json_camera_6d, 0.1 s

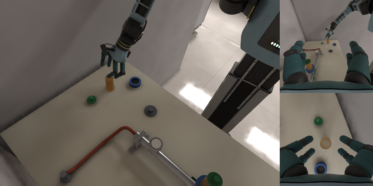R -140 -95 852, -51 68 53, -47 -73 50, 60, tips 19 -38 120, 19 38 120, -19 38 120, -19 -38 120. L 388 129 456, -78 -50 38, 62 -53 58, 112, tips 19 66 131, 19 -66 131, -19 -66 131, -19 66 131. Base. Camera 753, 8 -59 -80
{"right": {"position": [-0.140, -0.095, 0.852], "rotation": [-0.724, -0.006, -0.690, -0.467, -0.732, 0.497], "gripper": 0.060, "thumb": [0.019, -0.038, 0.120], "index": [0.019, 0.038, 0.120], "middle": [-0.019, 0.038, 0.120], "ring": [-0.019, -0.038, 0.120]}, "left": {"position": [0.388, 0.129, 0.456], "rotation": [0.089, -0.688, -0.720, 0.618, -0.529, 0.582], "gripper": 0.112, "thumb": [0.019, 0.066, 0.131], "index": [0.019, -0.066, 0.131], "middle": [-0.019, -0.066, 0.131], "ring": [-0.019, 0.066, 0.131]}, "base": [0.000, 0.000, 0.000]}

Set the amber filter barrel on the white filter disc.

{"right": {"position": [-0.140, -0.095, 0.852], "rotation": [-0.724, -0.006, -0.690, -0.467, -0.732, 0.496], "gripper": 0.063, "thumb": [0.019, -0.042, 0.123], "index": [0.019, 0.041, 0.123], "middle": [-0.019, 0.042, 0.123], "ring": [-0.019, -0.041, 0.123]}, "left": {"position": [0.388, 0.129, 0.456], "rotation": [0.088, -0.687, -0.721, 0.618, -0.530, 0.580], "gripper": 0.112, "thumb": [0.019, 0.066, 0.131], "index": [0.019, -0.066, 0.131], "middle": [-0.019, -0.066, 0.131], "ring": [-0.019, 0.066, 0.131]}, "base": [0.000, 0.000, 0.000]}
